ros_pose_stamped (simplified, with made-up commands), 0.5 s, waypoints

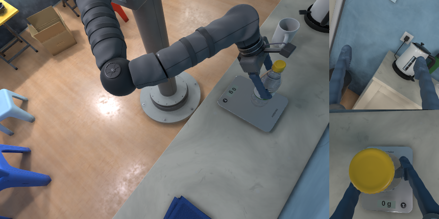R 652 -173 154, 53 6 -84, 11 -99 0, 61. L 308 591 235, 98 18 -7, 19 -92 33, 124. Camera 639 -597 739, -35 27 -89, 81 57 -15
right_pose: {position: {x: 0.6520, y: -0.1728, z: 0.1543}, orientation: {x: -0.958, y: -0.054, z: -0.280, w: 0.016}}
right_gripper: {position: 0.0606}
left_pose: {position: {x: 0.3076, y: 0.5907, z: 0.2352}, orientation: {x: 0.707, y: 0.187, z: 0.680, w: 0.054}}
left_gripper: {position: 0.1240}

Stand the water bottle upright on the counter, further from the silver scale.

right_pose: {position: {x: 0.5945, y: -0.3649, z: 0.1559}, orientation: {x: -0.957, y: 0.075, z: -0.280, w: -0.023}}
right_gripper: {position: 0.0562}
left_pose: {position: {x: 0.3075, y: 0.5907, z: 0.2352}, orientation: {x: 0.707, y: 0.187, z: 0.680, w: 0.054}}
